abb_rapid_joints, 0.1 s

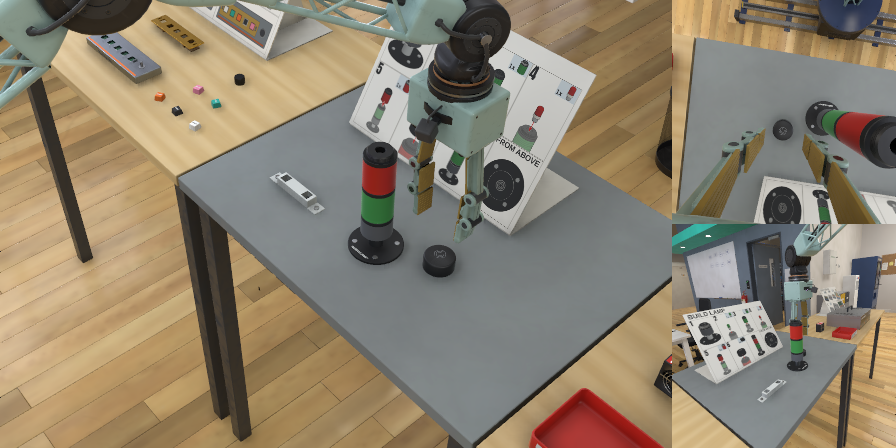R joints 36 52 62 0 66 -23, 830 -580 120, 0 0 -100, 22 98 0, 74. Torso joints 78. Base. Camera -48 -996 1009, 59 42 -69, 58 -81 0
MoveAbsJ [35.9,52.1,61.9,0.0,66.2,-23.3], vmax, fine, tool0;
g_MoveTo 74.2;
Set_torso [77.7];
Set_base [0.0,0.0,0.0];

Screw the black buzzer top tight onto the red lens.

MoveAbsJ [36.0,53.0,62.8,-0.1,64.1,-42.0], vmax, fine, tool0;
